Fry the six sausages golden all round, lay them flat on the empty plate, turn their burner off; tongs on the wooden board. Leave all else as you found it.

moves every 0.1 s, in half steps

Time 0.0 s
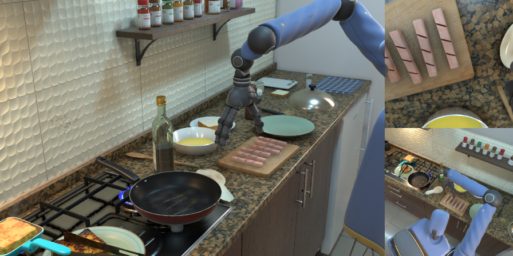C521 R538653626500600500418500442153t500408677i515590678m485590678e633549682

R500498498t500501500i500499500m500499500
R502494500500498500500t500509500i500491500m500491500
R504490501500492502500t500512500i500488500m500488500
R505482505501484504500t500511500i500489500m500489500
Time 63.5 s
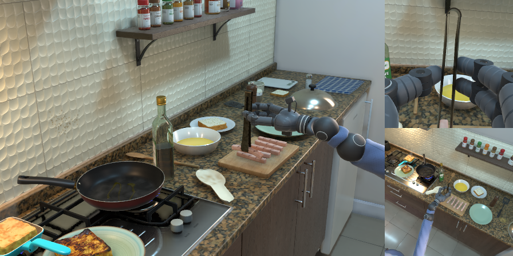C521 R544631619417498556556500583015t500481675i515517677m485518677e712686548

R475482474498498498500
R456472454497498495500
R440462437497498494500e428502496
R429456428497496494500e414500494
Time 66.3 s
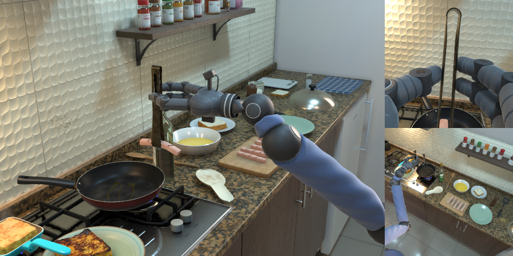C521 R476589536410498543543500590015t500481675i515517677m485518677e627675515

R494504501
R483518508
R465536517
R450552525e504500515
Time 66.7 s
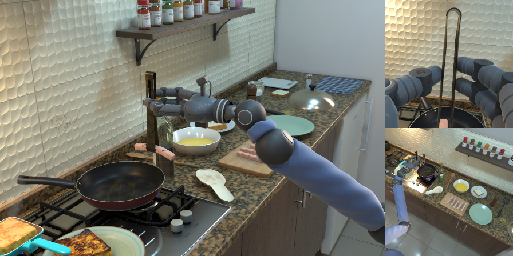C521 R470595539410498544544500590015t500481675i515517677m485518677e628675515

R441562530e501498518
R439568532e498496514
R439568532e494492511
R439566532e491490509
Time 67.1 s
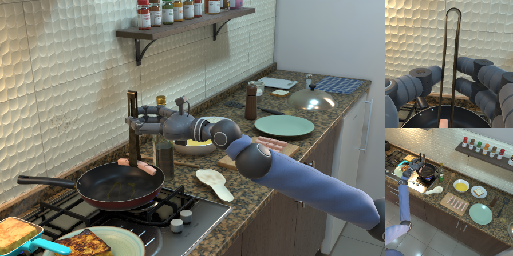C521 R458609545410498544544500590015t500481675i515517677m485518677e627674518

R439566532e485488508
R446568529e485488506
R459568521e492492503
R476562511e500498500
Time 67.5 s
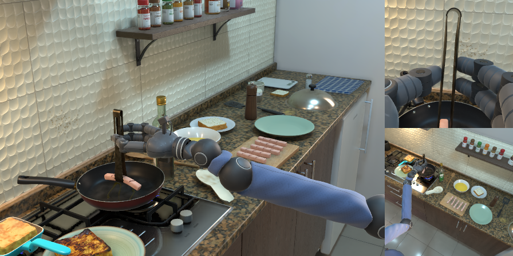C521 R446624552410497544544500590015t500481675i515517677m485518677e624672519

R492550501e506504499
R500540498
R503524496
R501516496t500507498i500494498m500493498
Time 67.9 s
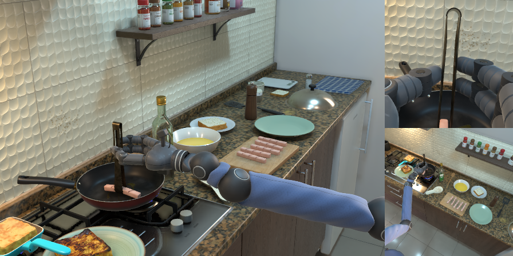C521 R444634553410498543543500590015t500481675i515517677m485518677e626674518

Rt500502499i500498499m500498499
Rt500499500i500501500m500501500
R502496498502500502500m500501500
R502494498i500501500
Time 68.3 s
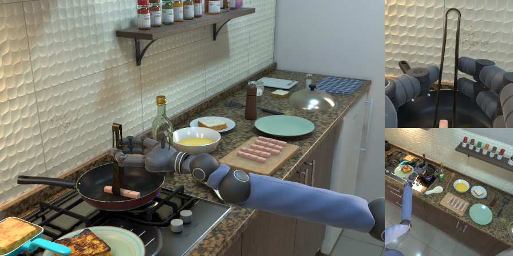C521 R444634553410497543543500590021t500477676i515519677m485522678e626674518

R503488496500500500500t500502499
R503476496
R505458495t500503499i500498499m500497499
R511444493t500504498e491490509
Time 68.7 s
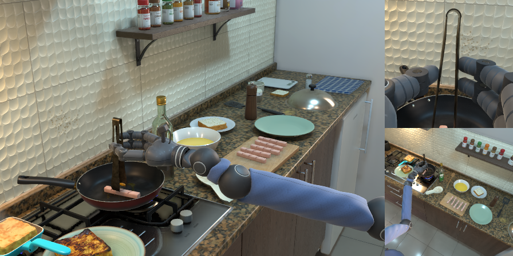C521 R445628553410497543543500590023t500476676i515520677m485522678e626673518

R528438484t500505498i500497499m500496498e501498508
R546442476m500495498e512508504
R544454476t500505498i500497499
R533468482t500501500i500499500m500498500
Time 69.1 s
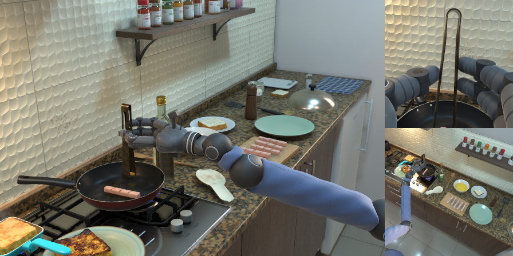C521 R453618549410497543543500590021t500477675i515519677m485521677e628675518

R517482490t500504499i500497499m500496499
Rt500507498i500495498m500494498
Rm500493498
Ri500495499
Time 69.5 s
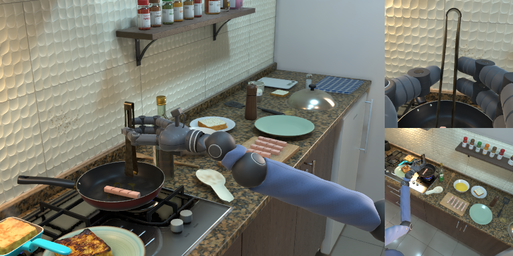C521 R454617548410497543543500590018t500479675i515518677m485520677e629675518

R504494499t500504499i500497500m500496499
R513482506498502498500t500502500m500498500
R528468520497502494500t500501500i500499500m500499500
R550460533495504491500t500501500i500499500m500499500e509498525
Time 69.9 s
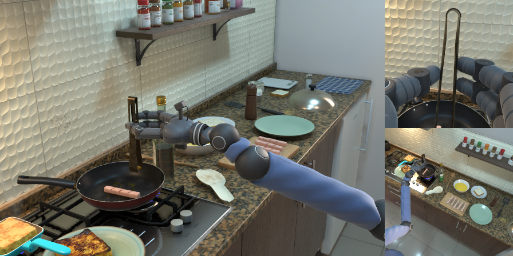C521 R457614550410500544544500590019t500478676i515518677m485520678e629675519

R571464544495506491500t500501500i500501500m500499500
R586480548497506494500t500501500m500499500
R593500545500506498500t500501500m500499500e563526529
R595510543502506500500t500501500e573528530
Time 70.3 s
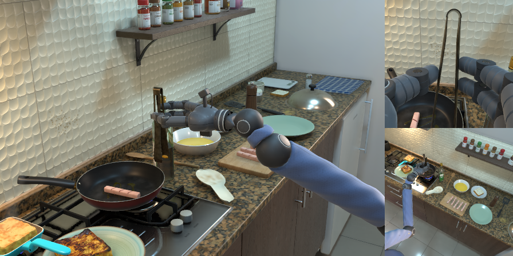C521 R477611562412505548548500588024t500476677i515520678m485523679e638679525

R597510546500506500500t500501499i500499500m500498499e575528527
R595510543500506500500t500501499e575526525
R595510543502506500500i500499500e577524525
R595510545502506500500t500504499e582522523
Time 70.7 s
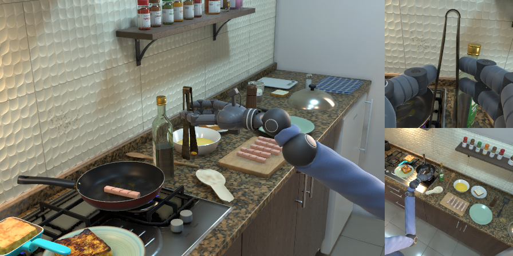C521 R498614572414505551551500586026t500474677i515521678m485524679e655685531

R597512546500506500500t500507498i500497499m500495499e584518524
R597512546500506500500t500510497i500495498m500493498e586516524
R597512546500508500500e589514525
R595512543t500505498i500496499e591510525
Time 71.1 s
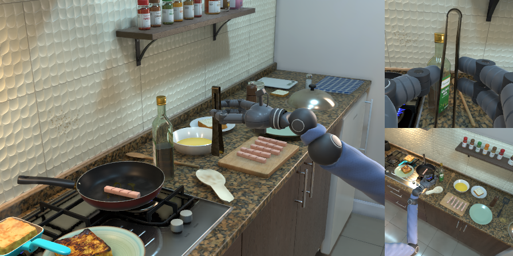C521 R519617583417505555555500584019t500479675i515519677m485521678e674688536

R595512543502506502500t500502499i500498499m500497499e596506523
R597514544502508502500t500501500i500499500m500498500e602504524
R595510541502506502500t500500501m500499500e602500522
R597512542504506503500t500501500e608496519
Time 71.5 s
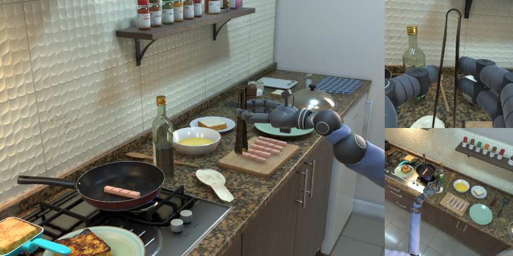C521 R540620593419503558558500581023t500476677i515520678m485522679e696689541

R599512540503506505500i500499500e611492517
R600512538503506505500t500502499i500500501m500498499e615488516
R596512538503506505500e613482512
R594512537505506505500t500502500e610478507
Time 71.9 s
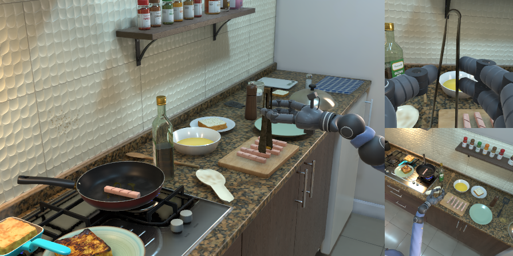C521 R561623602421499561561500579025t500475677i515521679m485524679e721687545

R588512534505506505500i500499499e604476504
R565508523503506505500t500502499e574482502
R541502514t500502499e546488500
R518500504m500497499
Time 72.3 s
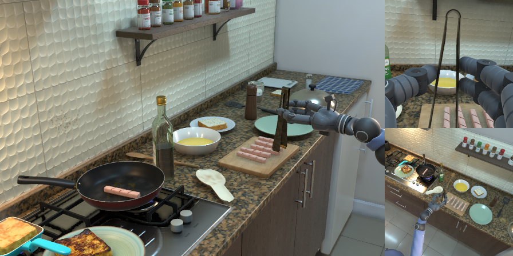C521 R573625607423496563563500578026t500474677i515521678m485524679e738683545

Rt500504499
Rt500507498i500496499m500494499
Rt500509497m500493498
R500498498i500495498
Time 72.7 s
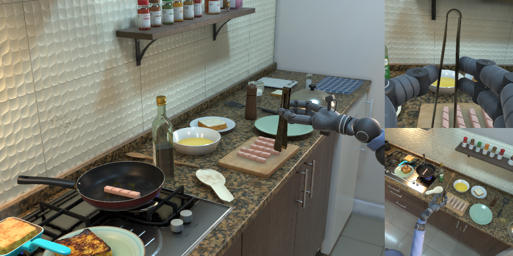C521 R573625607423496563563500577022t500477676i515520678m485522678e738683545

R493500505t500505499i500496499m500495499
R482504514t500502499i500498499m500497499
R464510527t500501500i500499500m500498500
R450516540500498500500t500501500m500499500
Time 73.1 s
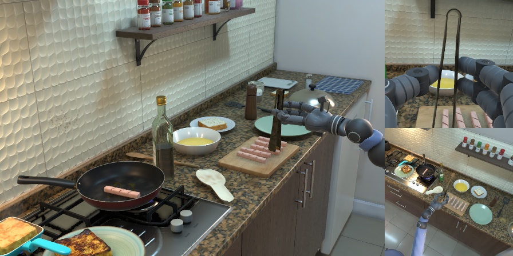C521 R567627612423496563563500577022t500477676i515520678m485522678e734683546

R443518547t500501500i500499500e466486544
R443520551500498500500i500499500e463484545
R443520551500496500500t500501499i500499500m500498499e458488539
R445524545i500500499e458492528
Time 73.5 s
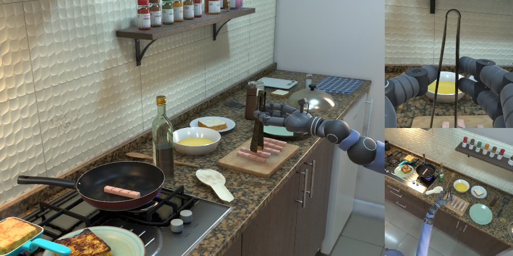C521 R554633624422496562562500578025t500474677i515520678m485523679e725681554

R459526531
R477528517t500504499
R491528507t500507498i500497499m500495498
R500528500t500510497i500494499m500492498
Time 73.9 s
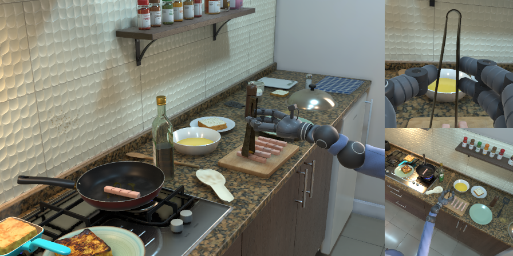C521 R549640628421496562562500579024t500476676i515521677m485523678e720681555

R503520496t500512496i500492498m500490497
R503512496500500498500t500509497
Rt500505499i500496499m500494499
R500498498t500502500i500498500m500497499
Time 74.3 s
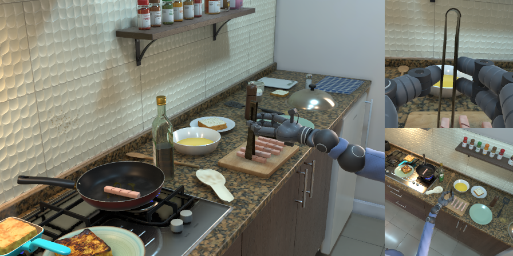C521 R550643628421497562562500579017t500479675i515518677m485520678e721682554

Rt500503499i500497499m500497499
Rt500508497i500494498m500493498
Rt500511496i500491497m500491497
Rm500491497
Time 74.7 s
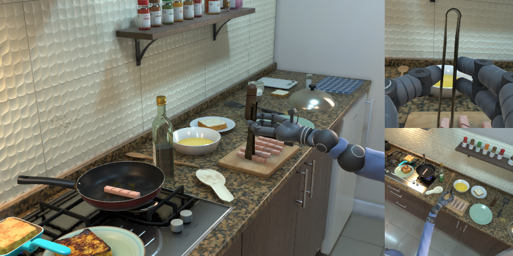C521 R550643628421497562562500579015t500480675i515517677m485519678e721682554

Rt500511496i500491497m500491497
Rm500491497
R501494496
R501486496m500491497
R500474498
R502456498e497488522
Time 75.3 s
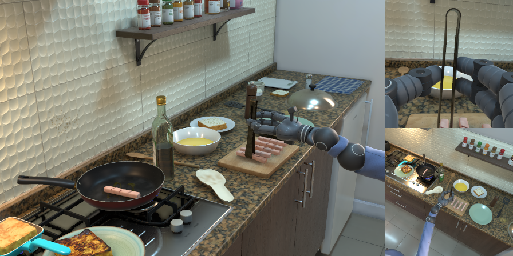C521 R549640628421497562562500579015t500481675i515517677m485518678e720682554

R503444496
R501452496
R500466498
R500480498
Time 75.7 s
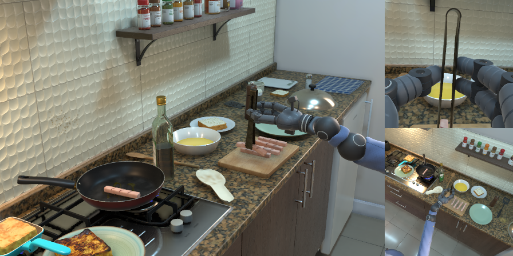C521 R550632628421497562562500579015t500481675i515517677m485518678e719680558

hold
hold
hold
hold
R492492485500498500500
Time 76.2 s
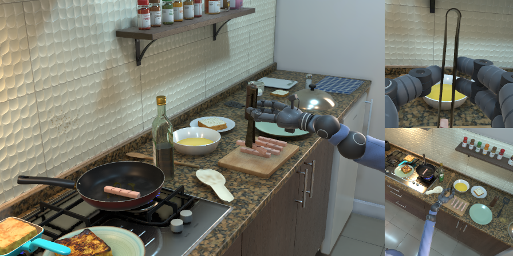C521 R549631628421497562562500579015t500481675i515517677m485518678e718680558

R480488473498498500500
R460480454496498497500e456506498
R442474435497496495500e438508495
R432470426497496495500e425510490
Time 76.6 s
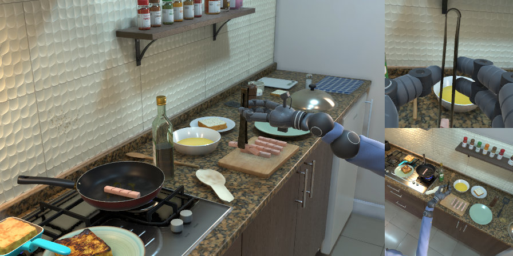C521 R539627617420500560560500580015t500481675i515517677m485518678e709681557

R428470421497494495500
R428468421497494495500
R430468422499494496500e414508478
R430468420498494498500e414504478
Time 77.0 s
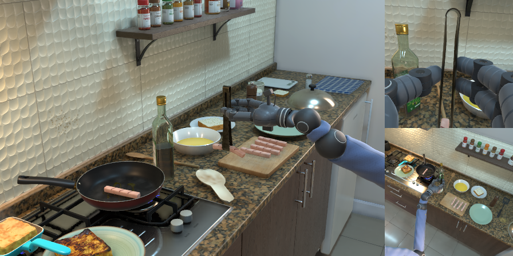C521 R524621600418504556557500582015t500481675i515517677m485518678e690684552

R430468420498494498500e415500474
R430468422498494498500e415498472
R428468421e413496470
R430470424500496500500e418494468
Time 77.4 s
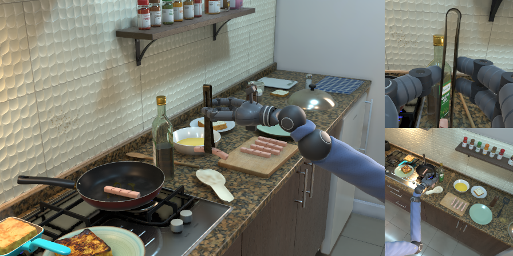C521 R508615584416505554554500584015t500481675i515516677m485518678e671684545

R430468426500494500500e420490469
R424470433500494500500e419486473
R419472442500494500500e419480475
R410476453500494500500e418476479
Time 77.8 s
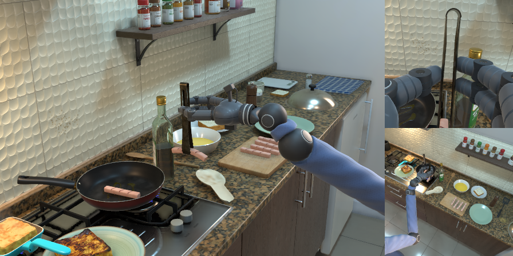C521 R490610571414506550550500586015t500481675i515516677m485518678e653681538

R406478463500494500500e420472483
R405486471502494502500e427470486
R406498477502494502500e437472485
R410518481501494504500e450478483
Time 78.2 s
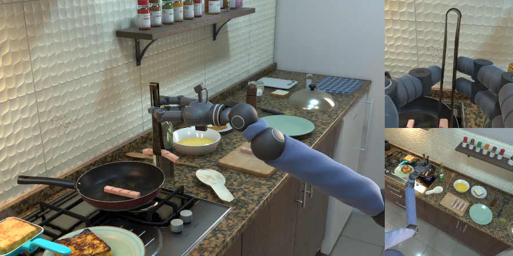C521 R472608566412505548548500588015t500481675i515517677m485518678e637675534

R415536484503494506500e462484485
R421554487503494506500e474488486
R429566490503494506500e480492487
R448570493503496506500e489498488
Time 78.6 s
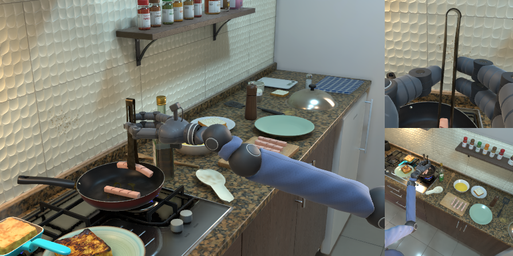C521 R452621563410499544544500590015t500481675i515517677m485518678e630672530

R469568494503496505500e499504490
R487556494e507506493
R499546494e507508495
R501528494e505504495
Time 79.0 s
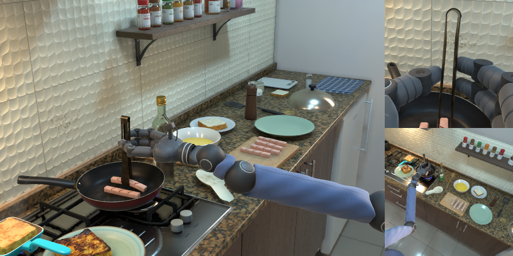C521 R449633562410497543543500590015t500481675i515517677m485518678e631674528

R501516494t500508497i500494498m500494498e501502496
R501504496t500503499i500498499m500498499e496498499
Rt500499500i500501500m500501500e496498499
Rt500499500i500501500m500501500
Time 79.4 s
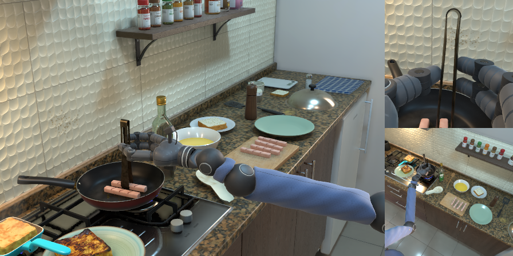C521 R449634562410497543543500590019t500478676i515518677m485520678e631674527

hold
R503488496
R503476496
R505456497t500503499m500497499
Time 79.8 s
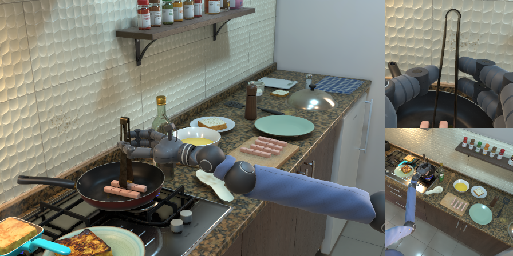C521 R449631562410497543543500590022t500476676i515520678m485522678e631674527

R511444493t500504499i500498499e491490509
R528440484m500496499e503498510
R546442476t500505498i500497499e513508506
R544454476m500495498e514510500
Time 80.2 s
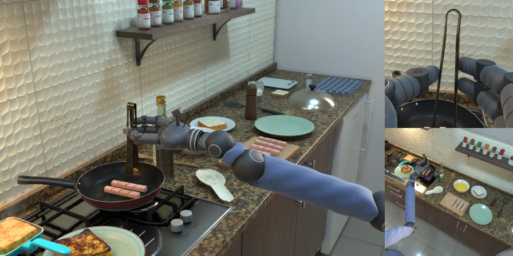C521 R455621559410498543543500590022t500477676i515520677m485522678e632674528

R533466480t500505498e510506499
R516482488t500505498m500495498e504502501
R505494495i500497499e500500502
Ri500496499m500495499
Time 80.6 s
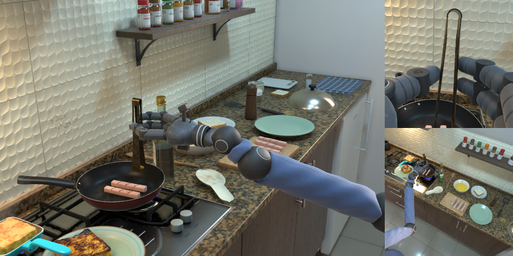C521 R459617557410498543543500590020t500478675i515519677m485521677e633675528

hold
Rt500505499
Ri500497499
hold
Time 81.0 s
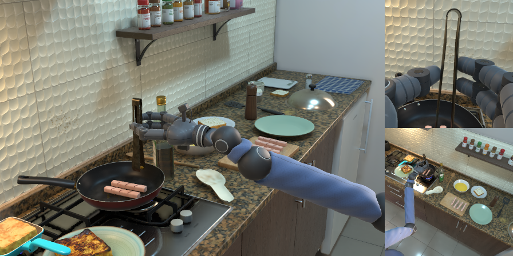C521 R459617557410497543543500590018t500479675i515518677m485520678e634675528

R502494498
R513482508498502498500
R529468522497502494500
R551460537497502492500e518498531
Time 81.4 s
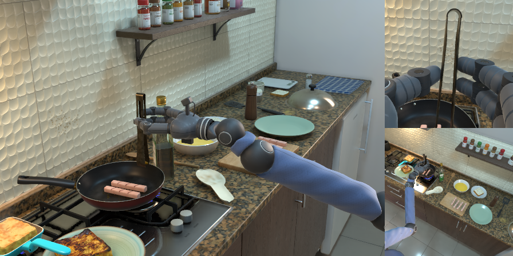C521 R462614560410500544544500590018t500479675i515518677m485520678e634675530

R574462549497502492500e535504541
R590480551497504495500e557514538
R596500548e574522533
R596508548500502500500e582526532
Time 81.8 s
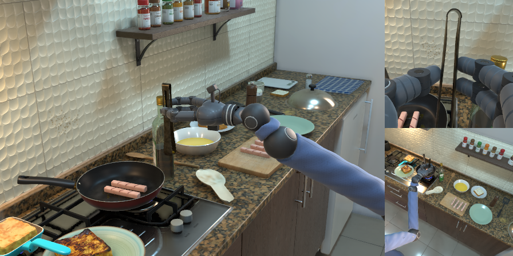C521 R482611572411505545546500589018t500479675i515518677m485520678e646678538

R596510548500504500500e586524532
R598510550t500504498i500497498
R598510548502504500500
R600512548e599514530
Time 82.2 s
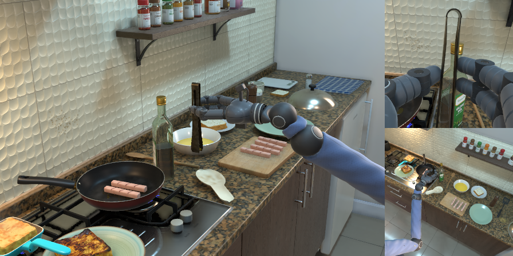C521 R504614583412505548548500588017t500479675i515518676m485520678e665683544

R600512550500504500500e602508534
R598512550e603504532
R596512550500504500500t500503499i500498500e603502530
R598512550e607498529
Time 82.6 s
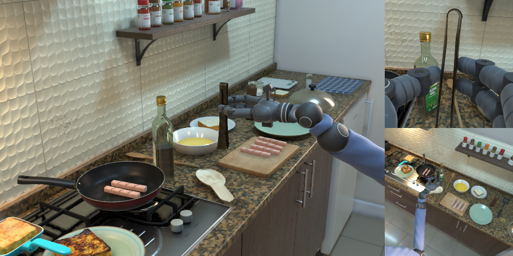C521 R522617593413505549549500587018t500479675i515518676m485520678e688684551

R600512550502504502500e611492528
R598512548
R599512546502504502500
R601512544503504505500
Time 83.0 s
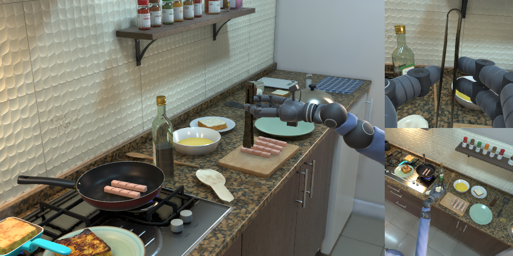C521 R544620604414503551551500586018t500479675i515518677m485520678e712682556

R601512544503504505500e622476511
R601510544503504505500
R601510544503504505500m500497498
R599512542503504506500
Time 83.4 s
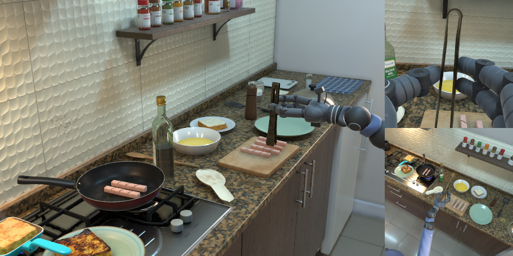C521 R568623616415499553553500585018t500479675i515518677m485520677e738676557

R590508537503502506500t500503500i500497500
R569506528503502505500m500497499e574476492
R544504518e547482494
R519500509t500504499i500497499e519494495
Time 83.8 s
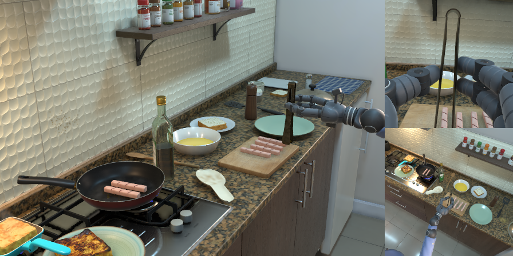C521 R581625622416496554554500584019t500478676i515518678m485520677e755671555

R504498499e505498497
hold
Rt500505498
R500496498m500496500
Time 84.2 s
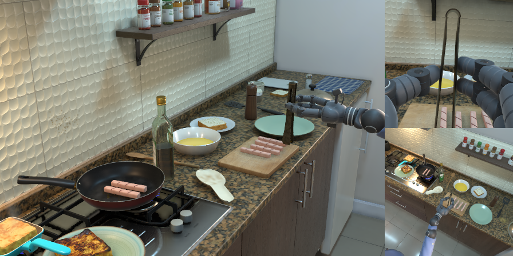C521 R581625622416496554554500584019t500478676i515518677m485520677e755671554

R494500503i500497498
R480504511
R461510521
R443516531e446508525
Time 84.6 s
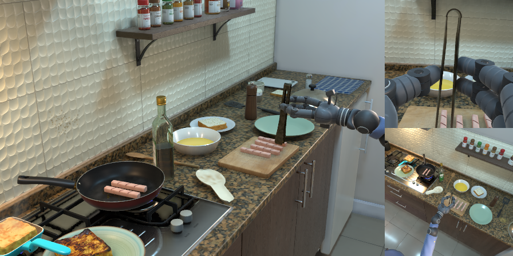C521 R575627626416496554554500584018t500479675i515518677m485520678e750673556

R434520537t500504498e437506530
R432522539e436506527
R434520537
R440522536
